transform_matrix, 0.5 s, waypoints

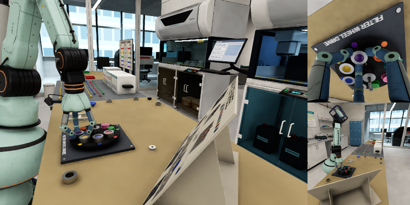R 95 -271 43, 1 -1 -100, 94 35 0, 28, tips 0 -21 145, 20 11 145, -19 11 145. Base. Camera -86 -878 328, 63 73 -27, 76 -65 4
matrix: -0.354 0.935 0.006 0.095 0.935 0.354 -0.008 -0.271 -0.010 0.003 -1.000 0.043; gripper: 0.028; thumb: 0.000 -0.021 0.145; index: 0.020 0.011 0.145; middle: -0.019 0.011 0.145
base: 0.000 0.000 0.000

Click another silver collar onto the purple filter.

matrix: -0.353 0.935 0.003 0.095 0.935 0.353 -0.003 -0.269 -0.004 0.002 -1.000 0.047; gripper: 0.014; thumb: 0.000 -0.013 0.142; index: 0.009 0.005 0.141; middle: -0.008 0.005 0.141
